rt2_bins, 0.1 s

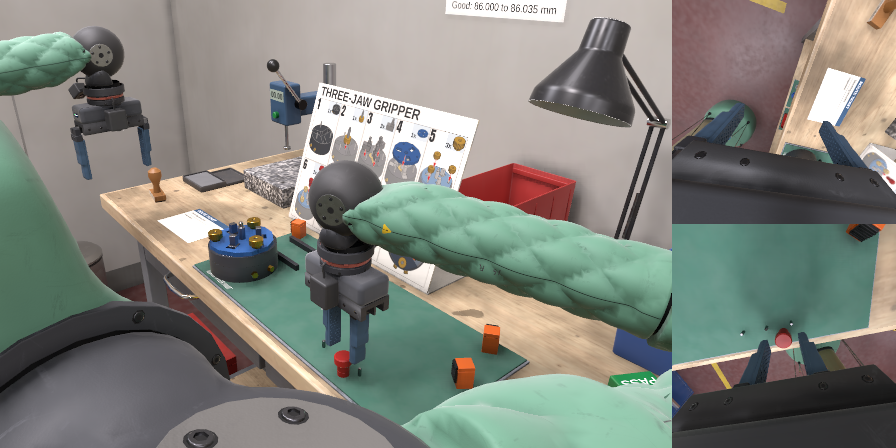R 499 39 57, 0 0 -100, -23 -97 0, 39. L 564 628 169, 1 0 -100, 98 -19 1, 105. Camera 11 -320 508, 72 55 -41, 61 -80 0

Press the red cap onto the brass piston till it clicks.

0 128 128 124 128 128 128 164 128 128 128 128 128 128 12
